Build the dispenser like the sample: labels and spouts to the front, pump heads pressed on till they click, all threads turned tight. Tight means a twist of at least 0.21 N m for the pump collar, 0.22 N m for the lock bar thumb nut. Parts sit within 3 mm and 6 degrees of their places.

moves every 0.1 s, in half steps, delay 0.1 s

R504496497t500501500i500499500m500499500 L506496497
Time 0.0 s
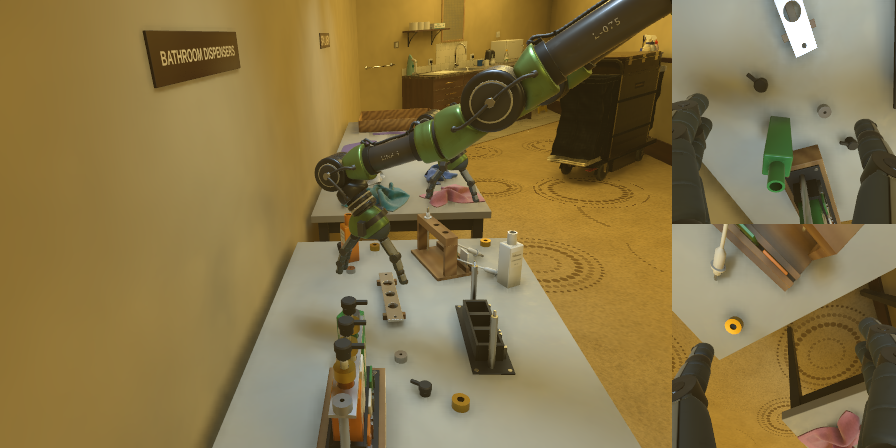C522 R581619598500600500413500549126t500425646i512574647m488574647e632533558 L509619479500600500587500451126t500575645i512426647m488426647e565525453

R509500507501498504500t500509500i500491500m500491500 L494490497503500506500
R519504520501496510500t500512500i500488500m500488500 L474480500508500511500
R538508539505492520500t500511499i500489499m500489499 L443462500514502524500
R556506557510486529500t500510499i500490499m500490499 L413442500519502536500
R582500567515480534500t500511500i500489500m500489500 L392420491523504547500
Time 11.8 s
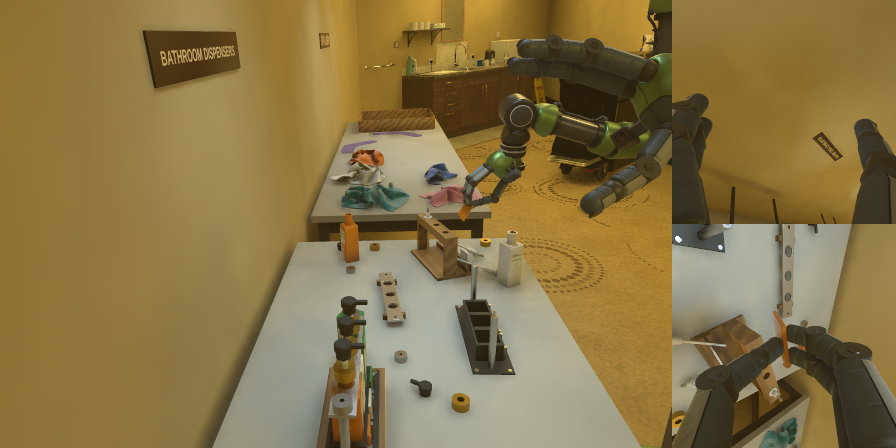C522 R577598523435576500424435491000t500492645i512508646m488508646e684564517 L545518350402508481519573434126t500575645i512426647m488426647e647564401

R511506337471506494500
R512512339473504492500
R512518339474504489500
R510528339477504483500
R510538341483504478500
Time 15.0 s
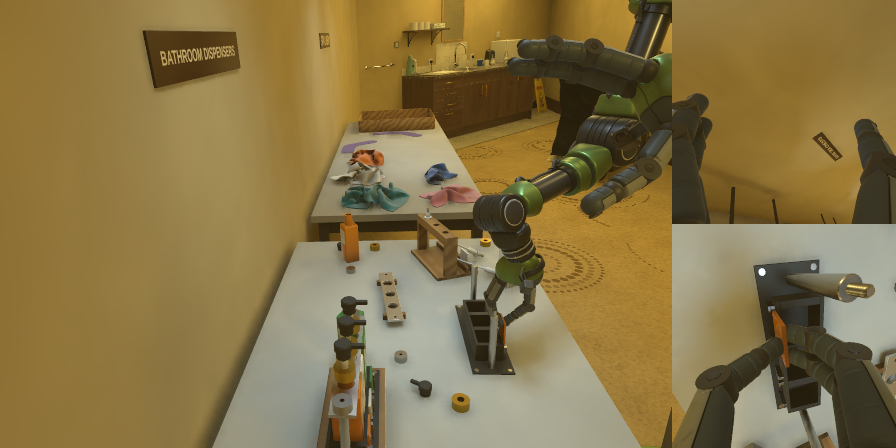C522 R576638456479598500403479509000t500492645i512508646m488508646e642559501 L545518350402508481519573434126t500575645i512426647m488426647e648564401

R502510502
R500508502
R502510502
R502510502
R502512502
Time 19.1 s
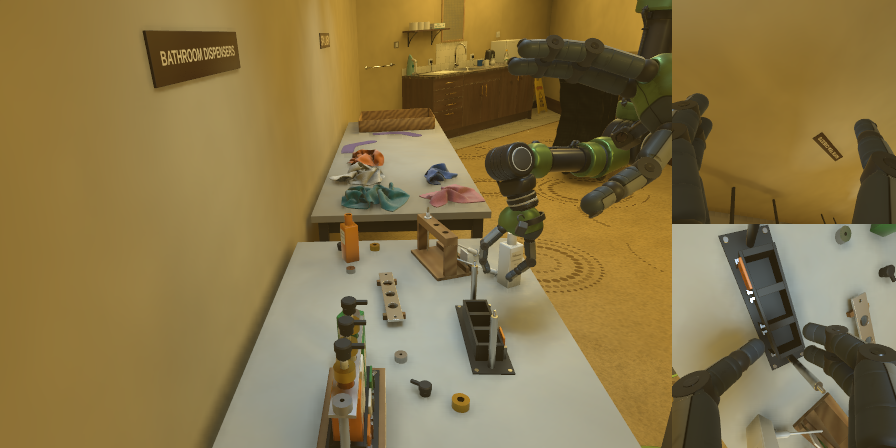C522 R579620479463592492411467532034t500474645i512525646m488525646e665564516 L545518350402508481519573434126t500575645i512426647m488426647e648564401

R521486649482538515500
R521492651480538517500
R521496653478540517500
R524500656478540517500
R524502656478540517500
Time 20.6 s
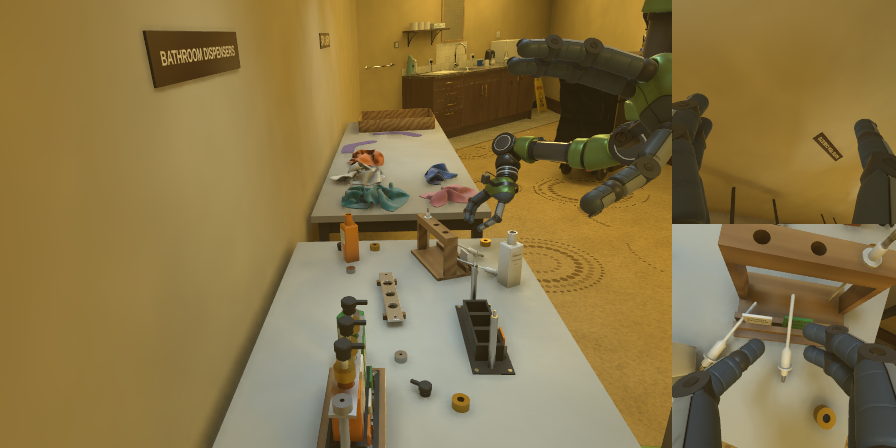C522 R591630566440580490462483591034t500474645i512525646m488525646e670565518 L545518350402508481519573434126t500575645i512426647m488426647e647564401

R503576520481508478500
R501556508488506486500
R502532502
hold
hold
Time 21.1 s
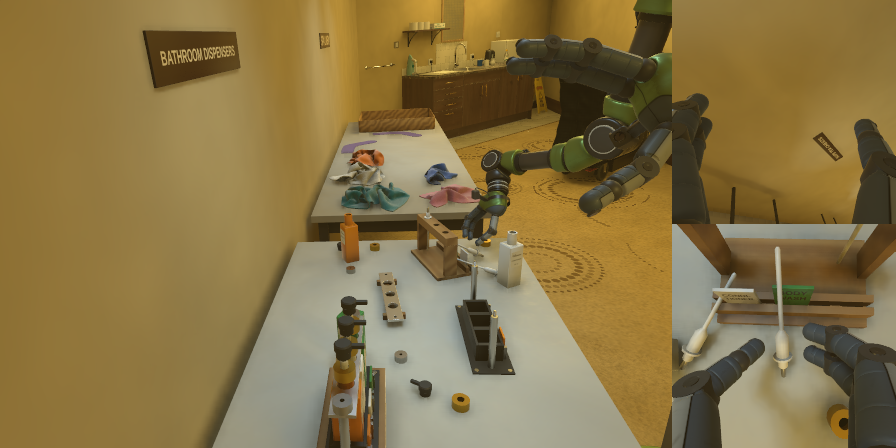C522 R592643569449584484466497594034t500474645i512525646m488525646e661563530 L545518351402508481519572434126t500575645i512426647m488426647e647564401

hold
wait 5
R502500498
hold
hold
R502518498
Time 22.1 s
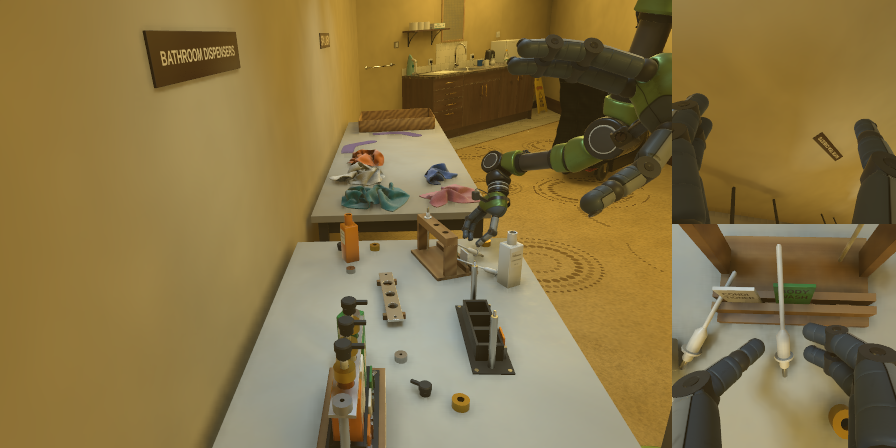C522 R592643569449584484466497594034t500474645i512525646m488525646e661563530 L545518350402508481519573434126t500575645i512426647m488426647e647564401

R502536498
R502548498
R502546500
R502532500
hold
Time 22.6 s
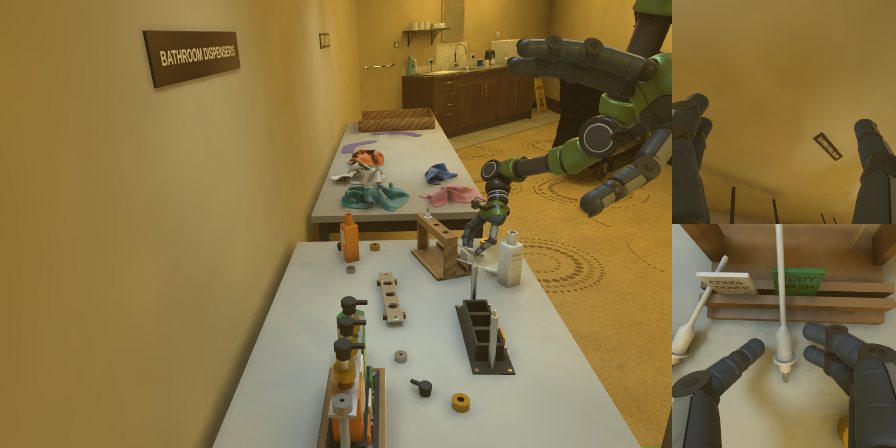C522 R592651569449584484466497594034t500474645i512525646m488525646e660563532 L545518350402508481519573434126t500575645i512426647m488426647e647564401

hold
Rt500504500i500496500m500496500
Rt500505500m500495500
Rt500505500i500495500
Rt500505500i500495500m500495500
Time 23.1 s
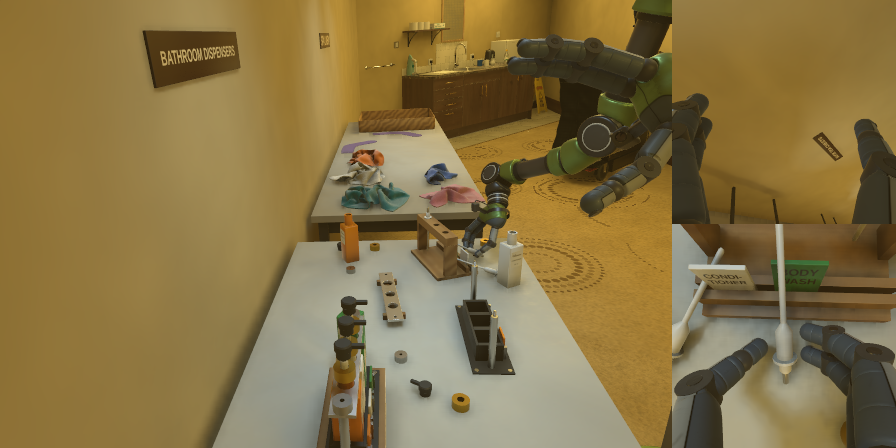C522 R592652569449584484466497594027t500477645i512522646m488522646e659563533 L545518350402508481519573434126t500575645i512426647m488426647e647564401

Rt500505500i500496500m500495500
Rt500505500i500495500m500495500
Rt500505500i500495500m500495500
Rt500505500i500495500m500495500
Rt500499500i500495500m500500499
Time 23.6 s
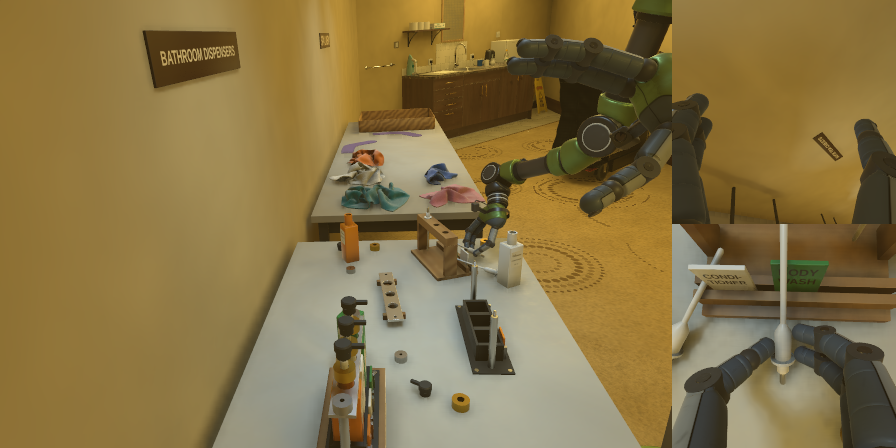C522 R592652569449584484466497594015t500484646i512515647m488516647e659563533 L545518350402508481519572434126t500575645i512426647m488426647e647564401

Rt500502499i500499499m500498499
Rt500506497i500497498m500496498
Rt500509497m500494499
Ri500496499
Rt500506498
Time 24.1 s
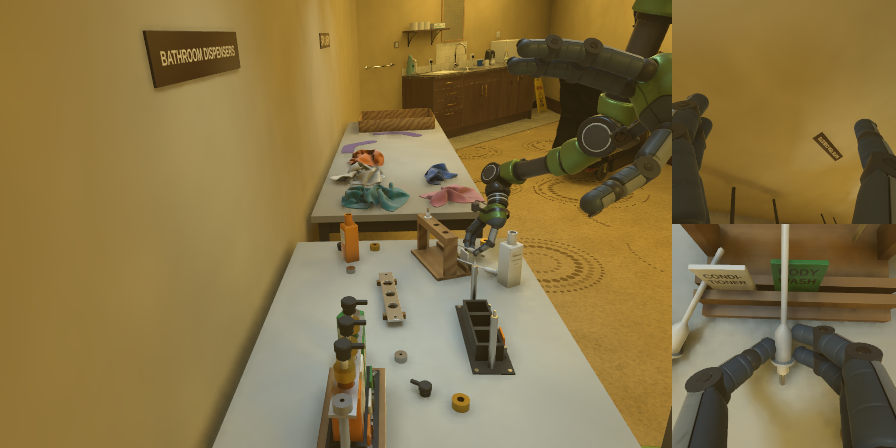C522 R592652569449584484466497594013t500485645i512515646m488515647e659563533 L545518350402508481519572434126t500575645i512426647m488426647e647564401

Ri500494498m500494498
hold
hold
R502478500
R502458500
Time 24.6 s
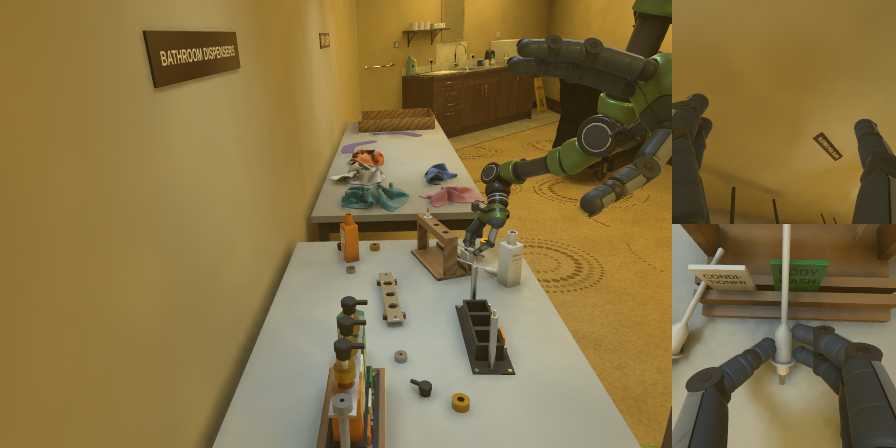C522 R592652569449584484466497594012t500485645i512515646m488515647e659563533 L545518350402508481519572434126t500575645i512426647m488426647e647564401

R502444500
R502444498
R502458500
hold
hold
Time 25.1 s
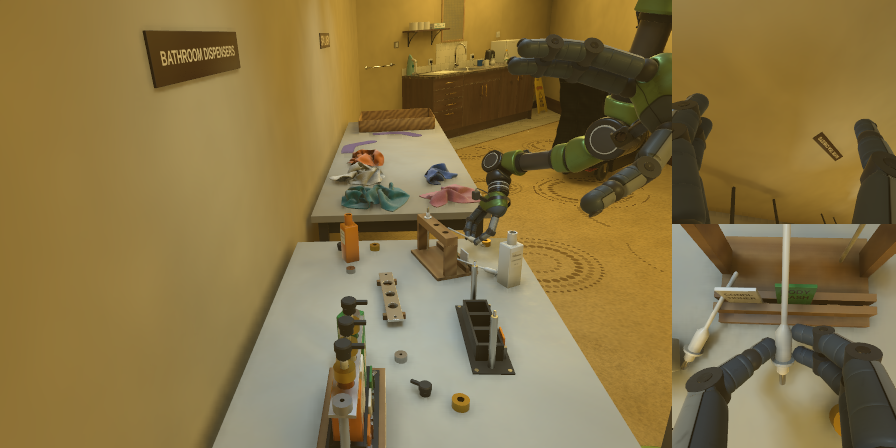C522 R592643569449584484466497594012t500485645i512515646m488515647e662563529 L545518350402508481519573434126t500575645i512426647m488426647e647564401

hold
R500498500
hold
hold
R502482498505500503500
R501462496509502509500
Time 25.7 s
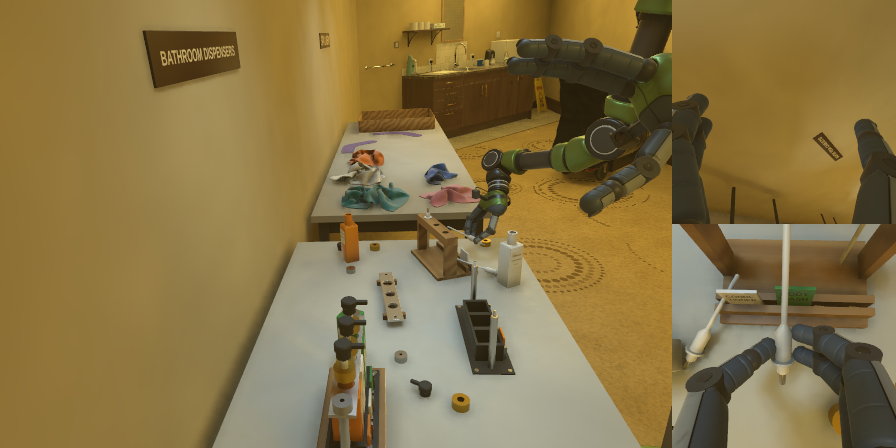C522 R592642569449584484466497594012t500485645i512515646m488515647e662563529 L545518350402508481519572434126t500575645i512426647m488426647e647564401

R503434490516506516500
R501412480519508518500
R496404458513512506500
R489408433505514491500
R480426402496520472500
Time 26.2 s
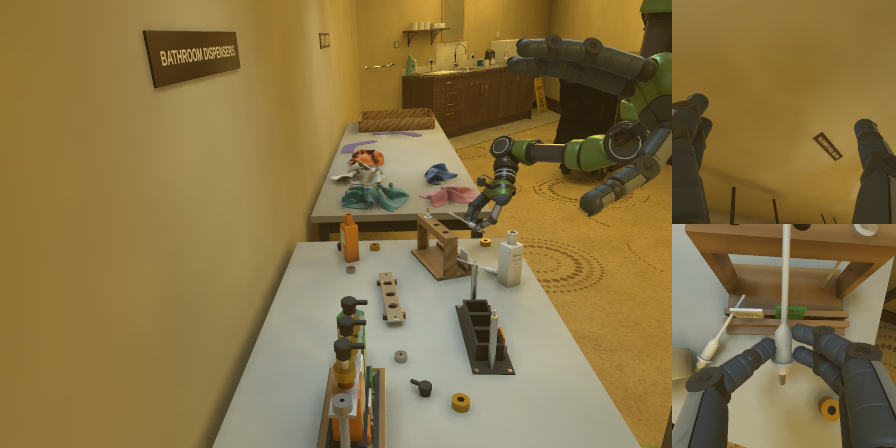C522 R591629566442581494470486594012t500485645i512515646m488515647e669565519 L545518350402508481519572434126t500575645i512426647m488426647e647564401

R474448374490524459500
R469474355487526447500
R471496349485528439500
R471524353487526439500
R473550366492522443500
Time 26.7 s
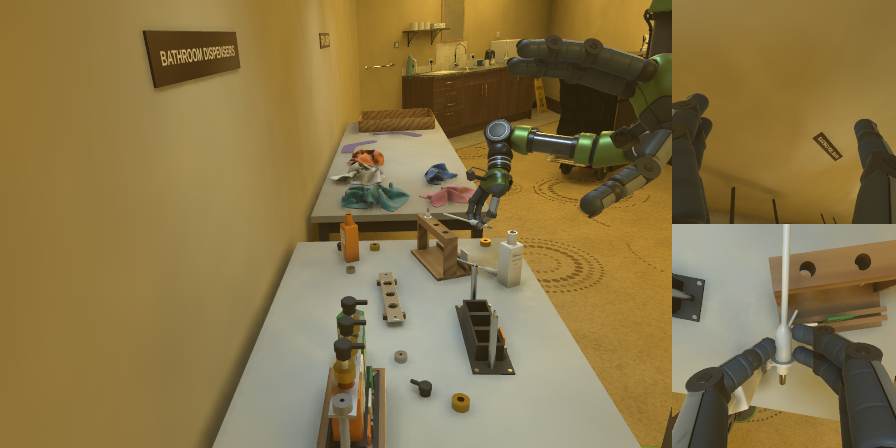C522 R586620542467594497484497599012t500485645i512515646m488515647e674564515 L545518350402508481519573434126t500575645i512426647m488426647e647564401

R479582392495516450500
R483606420498512456500
R491628449499508466500
R494632471499504476500
R500616486498502486500
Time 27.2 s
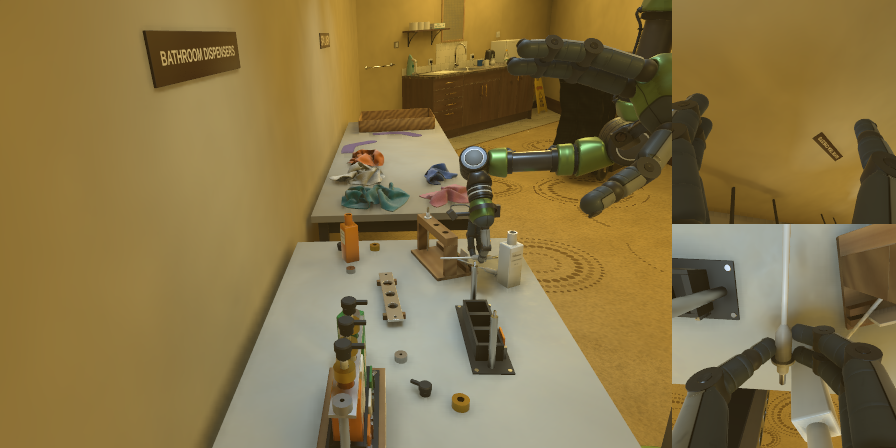C522 R581636521502600496497504600012t500485645i512515646m488515647e662564520 L545518350402508481519573434126t500575645i512426647m488426647e647564401

R501588496499500494500
R504552499500500498500
hold
hold
hold
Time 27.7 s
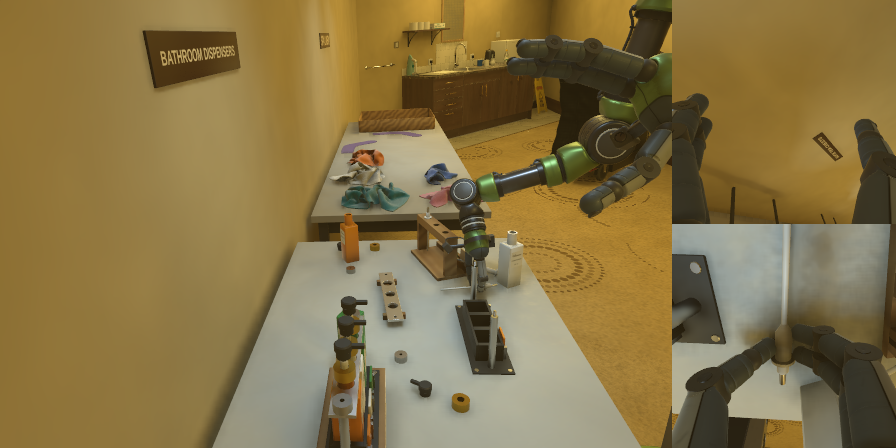C522 R581654519509599495498505600012t500485645i512515646m488515647e653563522 L545518350402508481519573434126t500575645i512426647m488426647e648564401

hold
hold
R500506500
R500512502
R500514502
R502510502
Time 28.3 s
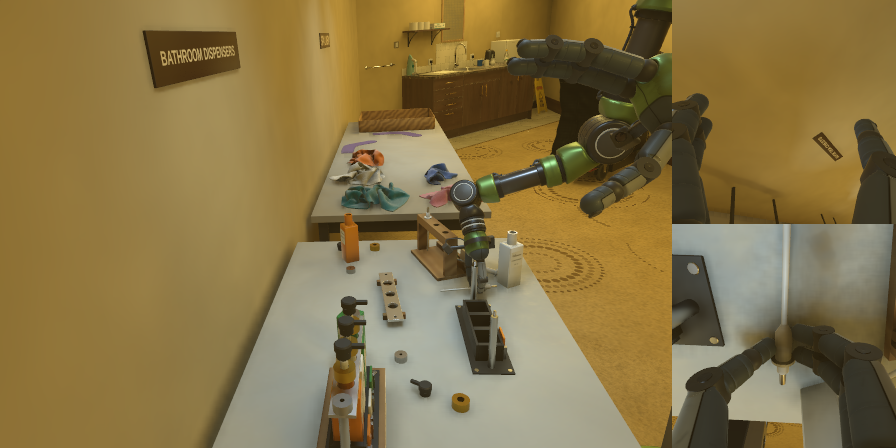C522 R581655519509600495498505600012t500485645i512515646m488515647e652563522 L545518350402508481519573434126t500575645i512426647m488426647e648564401

hold
R502502500
hold
hold
hold
Rt500502499i500497499m500497499
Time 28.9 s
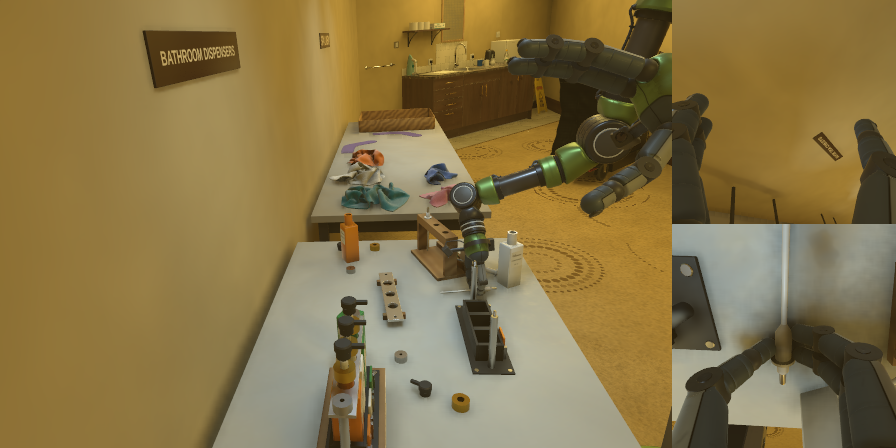C522 R581656519508600495498505600012t500485645i512514646m488515647e651563522 L545518350402508481519573434126t500575645i512426647m488426647e648564401

Rt500501500i500500501m500499500
Rt500499500i500502500m500502500
Rt500498500i500503500m500503500
Rt500496500i500505500m500504500
Rt500492500i500509501m500508500
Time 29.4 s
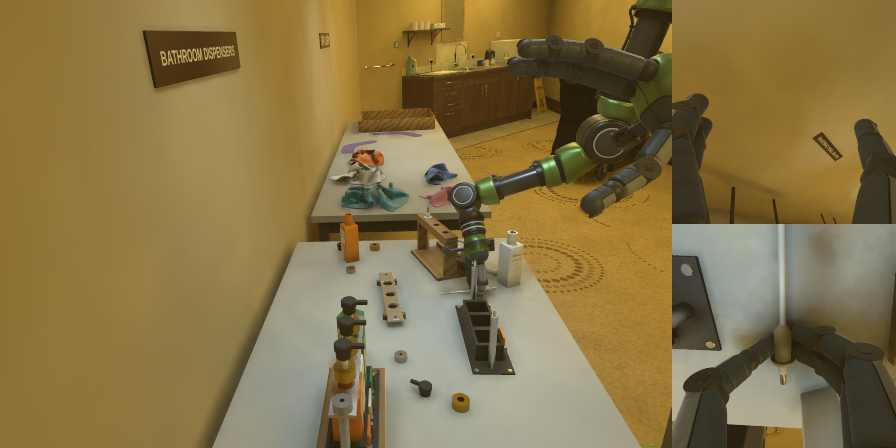C522 R581656519508600495498505600016t500483645i512515646m488517647e651563522 L545518350402508481519573434126t500575645i512426647m488426647e648564401

Ri500511501m500506500
Ri500511501
Ri500510501
Ri500508501
R502490502
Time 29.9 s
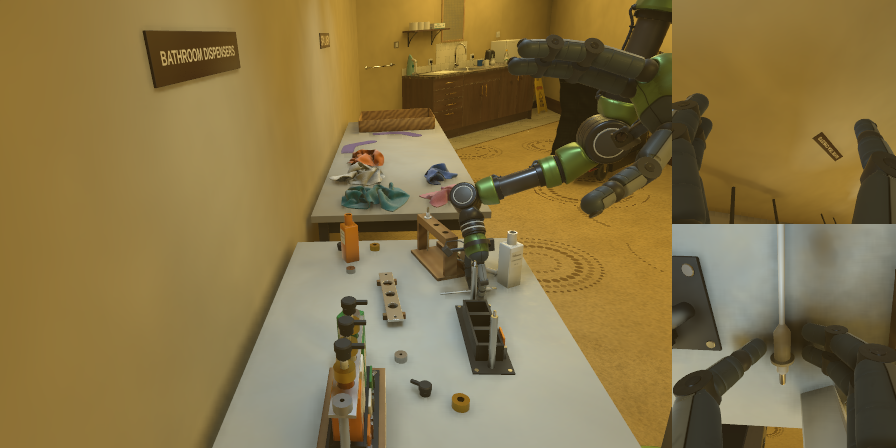C522 R581656519508600495498505600032t500475645i512525646m488524647e651563522 L545518350402508481519573434126t500575645i512426647m488426647e647564401

R502470502
R502448502499496506500t500505500i500493501m500494500
R504434501498488514500i500489500
R506424501500474528500t500505500i500488500m500494500
R508416503502458542500t500504500i500494500
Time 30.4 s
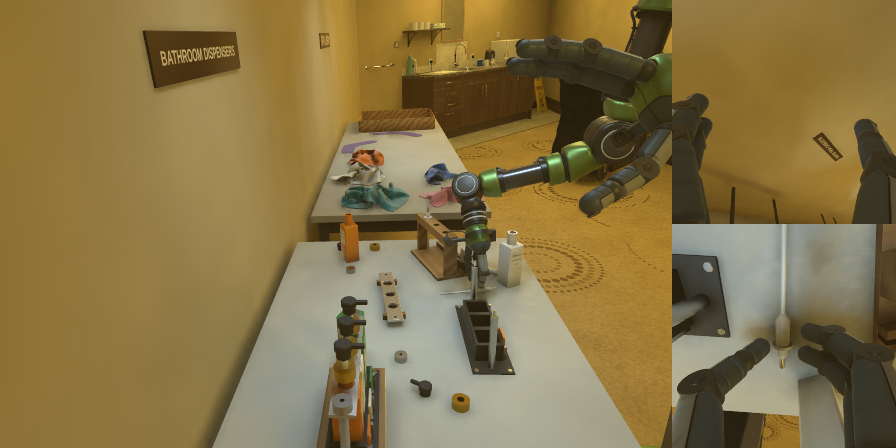C522 R581648519504600495494505600024t500479645i512521647m488519647e656563521 L545518350402508481519573434126t500575645i512426647m488426647e647564401

R507414507505444552500t500502499i500499499m500497499
R508416513510436555500t500505498i500497498m500495498
R507422523515430552500t500502499i500498499m500498499
R507428535523428547500t500504499i500496499m500497499
R505438548530426540500t500504499i500495499m500497499
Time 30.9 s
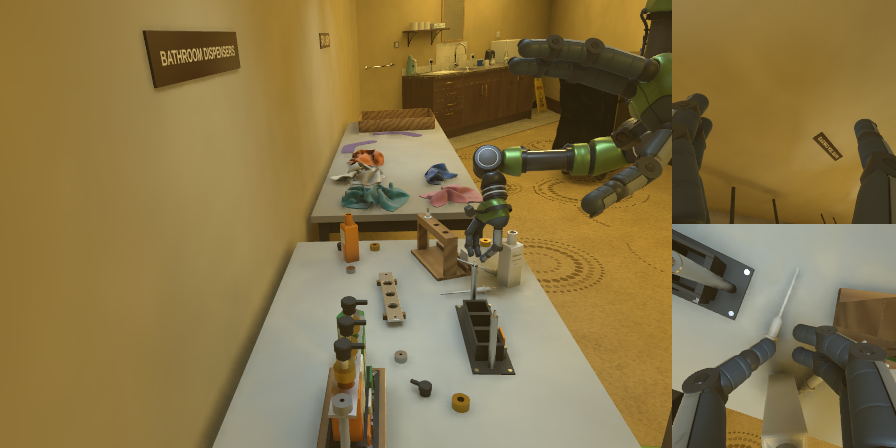C522 R582631522471595496455490589014t500484644i512516646m488514646e672565517 L545518350402508481519573434126t500575645i512426647m488426647e648564401

R504452558535426533500
R503466564538426525500t500497502i500502502m500503502
R504478568539430521500m500504502
R502486570540434515500i500503501
R502494574539434507500
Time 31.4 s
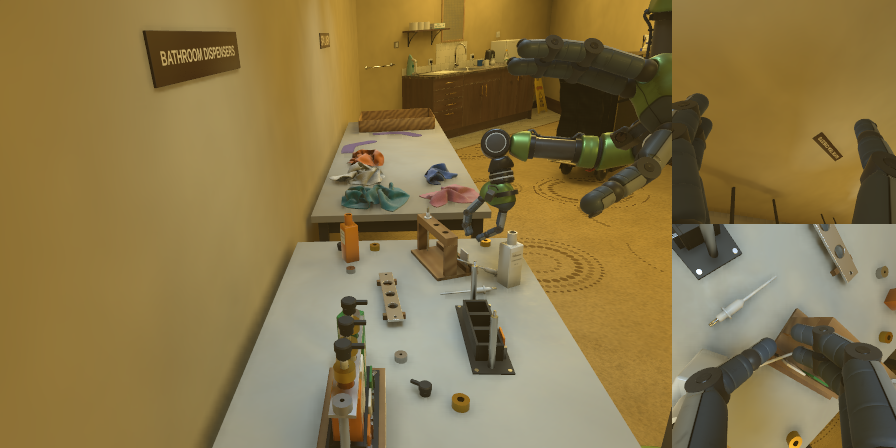C522 R582623534452588499423459549014t500484645i512515647m488515647e677564516 L545518350402508481519573434126t500575645i512426647m488426647e647564401

R501504579538432497500
R499516581533432489500
R500534573526434482500
R498556561517438477500
R500568540511450478500
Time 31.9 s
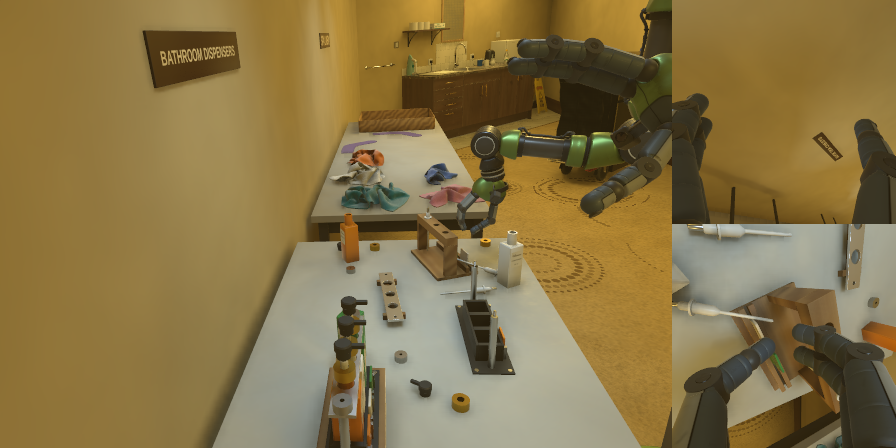C522 R582626549457590496410457499015t500483646i512516646m488516647e671565517 L545518350402508481519573434126t500575645i512426647m488426647e647564401

R501572524506464483500
R503556510505478491500
R504534501
hold
R502502500
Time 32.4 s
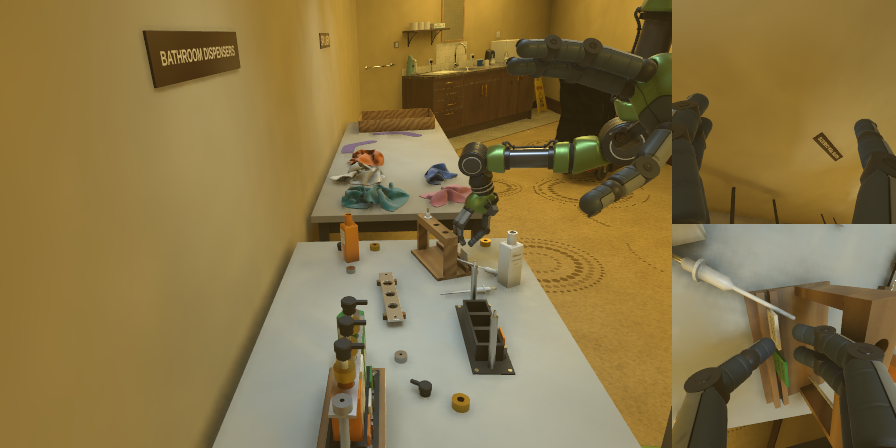C522 R582638553467594492409466478015t500483646i512516646m488516647e663564521 L545518350402508481519573434126t500575645i512426647m488426647e647564401

hold
hold
R500516500500500498500
R500530500
R502540500
R502538500500502498500
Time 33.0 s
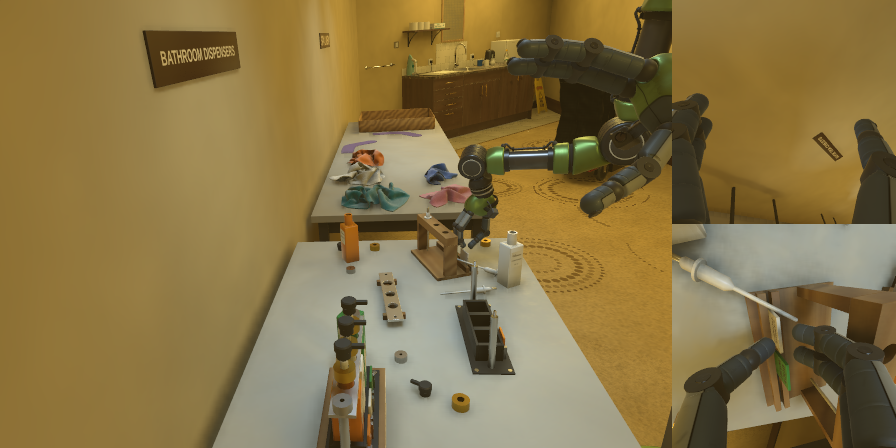C522 R582640553467594492409466478015t500483646i512516646m488516647e662564521 L545518350402508481519573434126t500575645i512426647m488426647e647564401

R502528500
hold
hold
Rt500505500i500496500m500495500
Rm500494500
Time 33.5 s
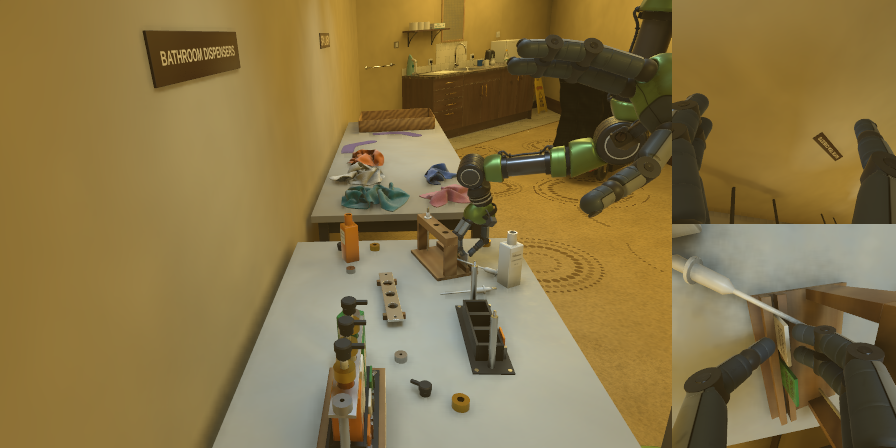C522 R582645553468594492408467478015t500483646i512516646m488516647e660564522 L545518350402508481519573434126t500575645i512426647m488426647e647564401

Rt500505500i500496500m500494500
Rt500505500i500495500m500494500
Rt500505500m500494500
Rt500506500i500495500m500495500
Rt500500499i500495500m500499499
